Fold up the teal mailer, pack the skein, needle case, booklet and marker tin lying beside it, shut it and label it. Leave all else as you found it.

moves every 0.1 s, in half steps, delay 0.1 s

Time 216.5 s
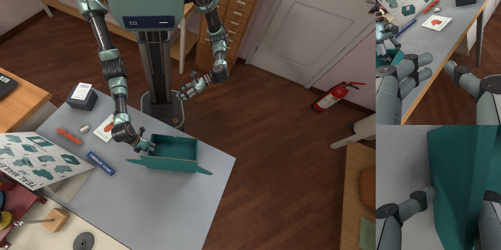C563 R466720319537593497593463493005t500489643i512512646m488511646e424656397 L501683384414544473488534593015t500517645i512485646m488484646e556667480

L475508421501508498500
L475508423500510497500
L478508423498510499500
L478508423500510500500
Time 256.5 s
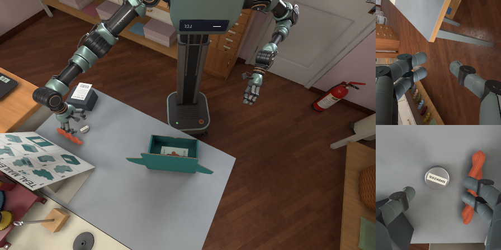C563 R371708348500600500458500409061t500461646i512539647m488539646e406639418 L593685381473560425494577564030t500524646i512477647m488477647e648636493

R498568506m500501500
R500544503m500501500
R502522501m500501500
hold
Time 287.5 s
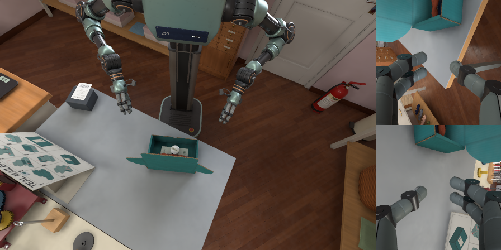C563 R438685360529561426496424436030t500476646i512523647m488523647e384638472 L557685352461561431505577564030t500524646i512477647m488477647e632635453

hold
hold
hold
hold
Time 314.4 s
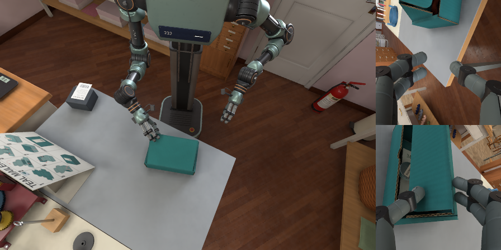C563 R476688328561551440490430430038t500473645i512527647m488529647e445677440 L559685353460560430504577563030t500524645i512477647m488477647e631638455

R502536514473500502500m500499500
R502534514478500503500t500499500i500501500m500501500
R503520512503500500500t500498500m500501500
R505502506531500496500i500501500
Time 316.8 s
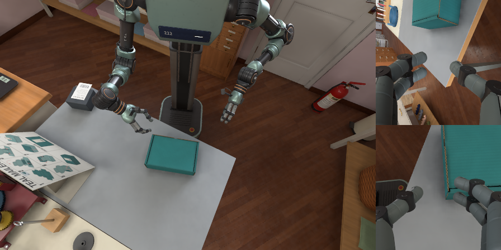C563 R463688343568572487485497401041t500470645i512529646m488528647e425672426 L559684353460560430504577563030t500524645i512477647m488477647e631637455

hold
R502498501
R496498499497500500500t500504500i500497500m500496500
R463504479478498499500t500505500i500495500m500494500
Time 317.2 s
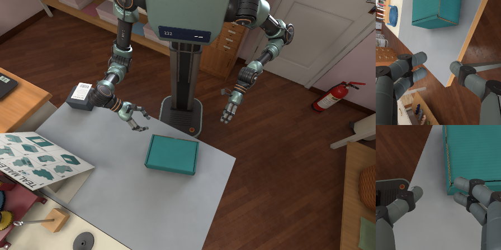C563 R462687344568572488486497401041t500470646i512529646m488528647e422671427 L559685352460560430504577563030t500524645i512477647m488477647e631638455

R428514456456494499500t500505500
R406518446445494503500t500501500i500499500m500499500
R400516444444498508500t500505499i500497500m500496499
R402514448448502513500t500502500i500498500m500499500
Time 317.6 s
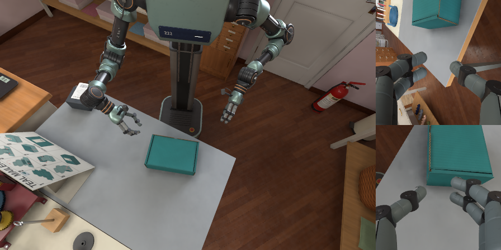C563 R449690336568567472489471405032t500475646i512524646m488523647e410667430 L559685352460560430504577563030t500524645i512477647m488477647e631637455

R402514448447504520500t500504499m500496499
R401514452449506524500t500499500i500499500m500501500
R400514457453508529500t500499500m500501500
R396514459455510533500
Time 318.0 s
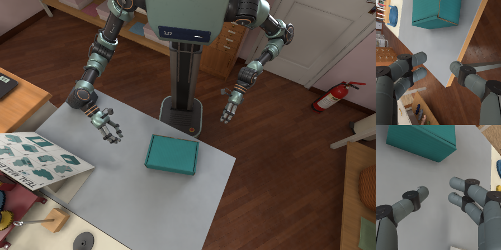C563 R428693324559560446494437422027t500478645i512523646m488521646e399661435 L559685352460560430504577563030t500524645i512477647m488477647e631637455

R397512460458512536500
R398514463461512541500
R401512468466514542500
R435508480478510529500
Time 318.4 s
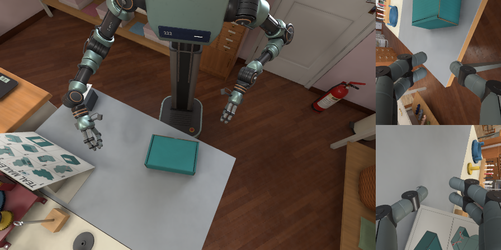C563 R405696315540553425508417445028t500477645i512522646m488522646e395658437 L559684352460560430504577563030t500524645i512477647m488477647e631638455

R476502495490504513500
R499498502
hold
R502498501
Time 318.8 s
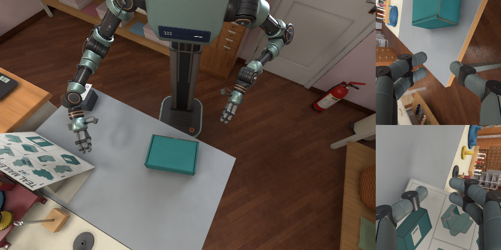C563 R396697312530550419517413453028t500477645i512522646m488522646e395658437 L559685352460560430504577563030t500524645i512477647m488477647e631638455

B495501493
B486502480
B474503465
B463505451
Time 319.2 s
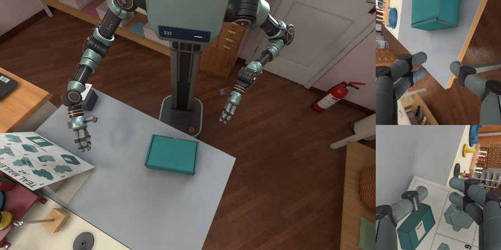C563 R393697316527550418516414452028t500477645i512522646m488522646e395658442 L557685352459560431506577564030t500524645i512477647m488477647e631637454

B455507440
B450508433
B448509429
B447509428
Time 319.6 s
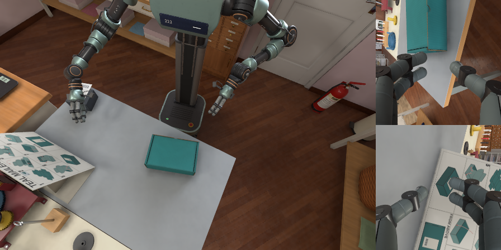C563 R376697356513550414508413451028t500477645i512522646m488522646e398657479 L543684365448560439517577561030t500524645i512477647m488477647e634637451

B449509429
B453508435
B461506445
B469504458
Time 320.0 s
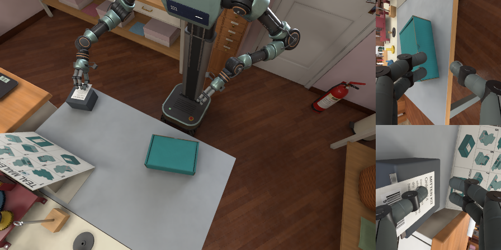C563 R365697406496550413498413450028t500477645i512522646m488522646e412658522 L530684380436560451529577557030t500524645i512477647m488477647e636638446

B479503471
B490502486
hold
hold
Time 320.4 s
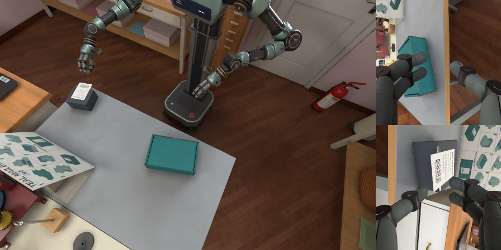C563 R363696430487550414493413451028t500477645i512522646m488522646e421658540 L526684389432559457534577553030t500524645i512477647m488477647e637638444

hold
hold
hold
hold
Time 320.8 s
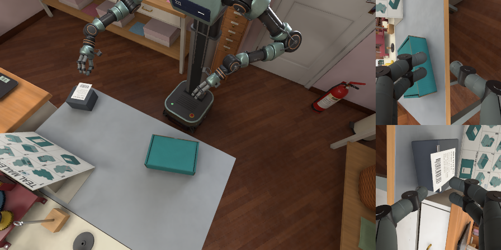C563 R363697428488550414493413450028t500477645i512522646m488522646e421658539 L525685387432560457534577554030t500524645i512477647m488477647e637638443

hold
hold
R499522479t500501500i500499500m500499500
R497542458t500503499i500498499m500498499
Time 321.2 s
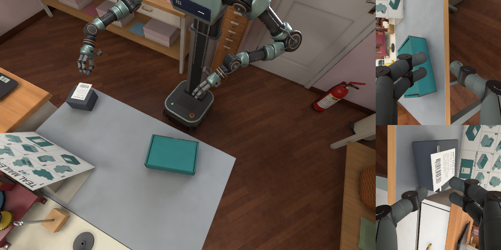C563 R363697429487550414493413450028t500477645i512522646m488522646e421658540 L525685388432560457534577554030t500524645i512477647m488477647e637638444

R499544449t500502500i500497500m500498500
R499530454t500504499m500497499
R499520462t500501501m500498501
R497510468t500502500i500498500m500498500
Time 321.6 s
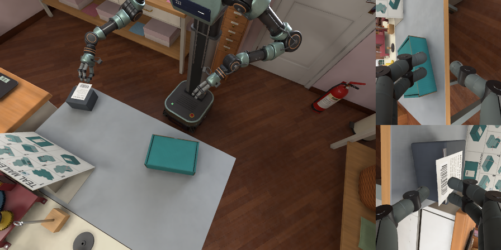C563 R362705419488550414493413451023t500480645i512520646m488520646e424663526 L525685387432560457534577554030t500524645i512477647m488477647e637638444

R499504482t500508497i500493498m500494498
Rt500502500i500499500m500498500
Rt500506498i500495499m500495499
R499496502t500499501i500500501m500501501
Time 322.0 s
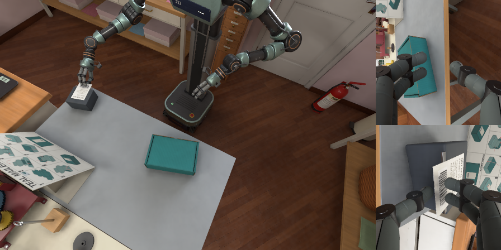C563 R362707414488550414493413450014t500485643i512516645m488516645e424663520 L525685387432560457534577554030t500524645i512477647m488477647e637638444

Rt500505499i500495499m500496499
Rt500500502i500499501m500498501
Rt500501502i500497501m500497501
Rt500501502i500497501m500497501
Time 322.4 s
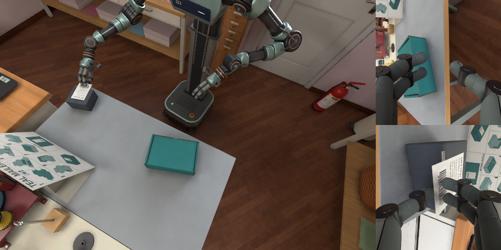C563 R362707414487550414493413450009t500487644i512513646m488513646e424663520 L525685388432560457534577554030t500524645i512477647m488477647e637637444

Rt500504500i500496500m500496500
Rt500505500i500495500m500495500
Rt500505500i500495500m500495500
Rt500501500i500499500m500495500
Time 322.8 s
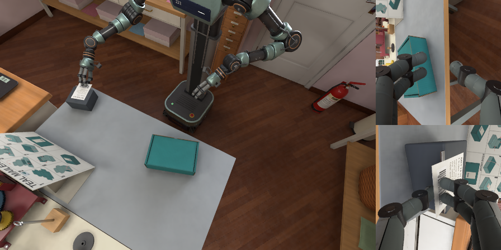C563 R362707414487550414493413450003t500490646i512510647m488510647e424663520 L525685388432560457534577554030t500524645i512477647m488477647e637637444

R502498501t500504498i500497498m500497498
Rt500509495i500493496m500494496
Rt500513493i500490495m500491495
R502498504
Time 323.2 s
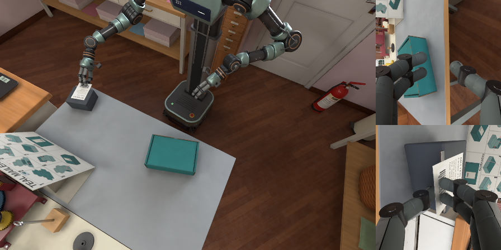C563 R362707414487550414493413451000t500492645i512509646m488509646e424663520 L525685387432560457534577554030t500524645i512477647m488477647e637638444

R502492514t500511495
R502482527m500490496
R504468541t500509496i500490496
R507454543503500500500
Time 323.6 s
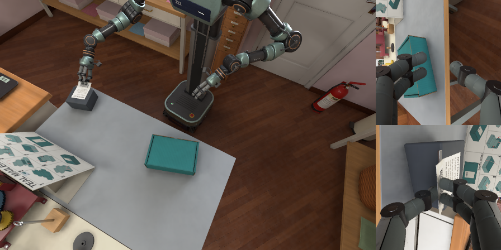C563 R362704417487550414493413450000t500495644i512508646m488508646e424663523 L525685387432560457534577554030t500524645i512477647m488477647e637638444

R507450538
R505448534503500500500
R503440530503500500500
R502430527504502498500
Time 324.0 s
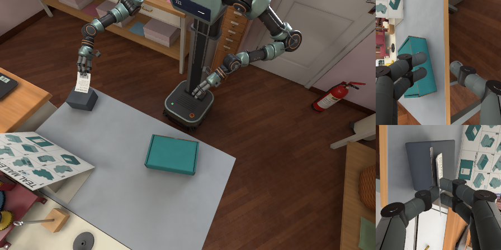C563 R363694425487552416493415449000t500495644i512507646m488507646e421659535 L525684388432560457534577554030t500524645i512477647m488477647e637637444

R499438532514514491500
R493456540525526487500
R485464546528538486500
R478466549526550489500
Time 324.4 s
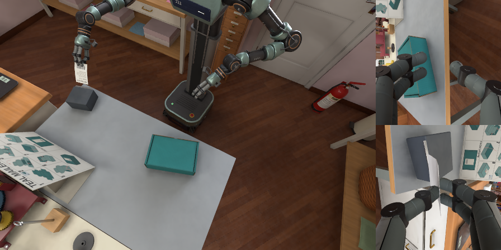C563 R362683433481563425480423440000t500495644i512507646m488507646e415651544 L525684388432560457534577554030t500524645i512477647m488477647e637638444

R475470549519558495500
R473470549509564502500
R476472545501560506500
R488484526499536504500
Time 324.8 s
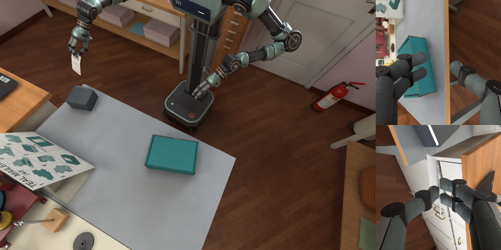C563 R355677443455571447453430446000t500495644i512507646m488507646e412646547 L525685387432560457534577554030t500524645i512477647m488477647e637638444

R496494509
hold
hold
B500501501
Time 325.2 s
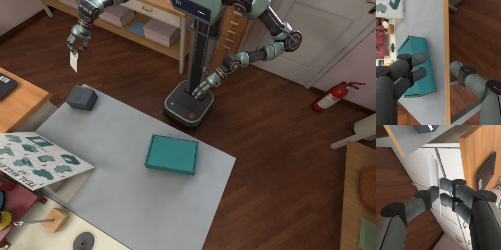C563 R354676445448571452449429451000t500495644i512507646m488507646e412647547 L525685387432560457534577554030t500524645i512477647m488477647e637638444

B502507508
B504517521
B506528534
B507538546
